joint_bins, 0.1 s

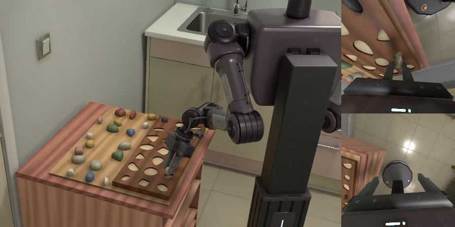R joints -1 1 -31 115 0 -113 31, 373 -45 983, 0 0 -100, 0 -100 0, 110. L joints -57 -9 4 127 67 -62 47, 63 367 871, -20 37 -91, -88 -48 0, 21. Torso joints 868. Base. Camera -1308 551 1915, 85 -11 -51, -10 -99 5

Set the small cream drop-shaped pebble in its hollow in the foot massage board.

128 128 128 128 128 128 128 255 129 126 129 125 122 130 132 36 128 128 128 128
